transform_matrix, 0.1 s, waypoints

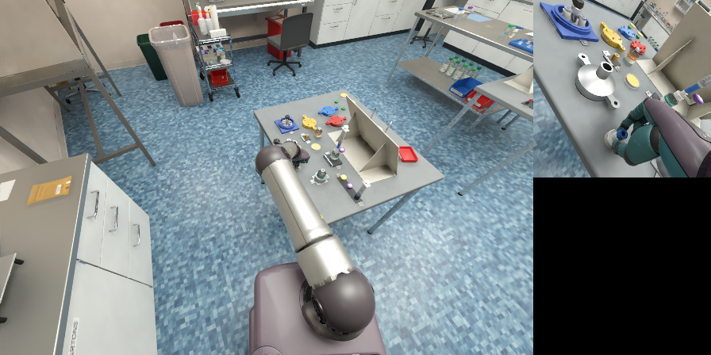R 740 -45 888, 0 0 -100, 70 -72 0, 3, tips 15 33 124, 16 58 126, 6 44 67, -10 40 59, -21 40 54. Base. Camera 18 152 1748, 59 -2 -80, -4 -100 0
matrix: 0.718 0.696 0.000 0.740 0.696 -0.718 -0.004 -0.045 -0.002 0.003 -1.000 0.888; gripper: 0.003; thumb: 0.015 0.033 0.124; index: 0.016 0.058 0.126; middle: 0.006 0.044 0.067; ring: -0.010 0.040 0.059; little: -0.021 0.040 0.054
base: 0.000 0.000 0.000

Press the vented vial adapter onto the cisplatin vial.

matrix: 0.713 0.701 0.004 0.740 0.701 -0.713 0.006 -0.045 0.007 -0.002 -1.000 0.898; gripper: 0.000; thumb: 0.016 0.044 0.121; index: 0.018 0.046 0.122; middle: 0.006 0.044 0.064; ring: -0.010 0.041 0.057; little: -0.021 0.041 0.051
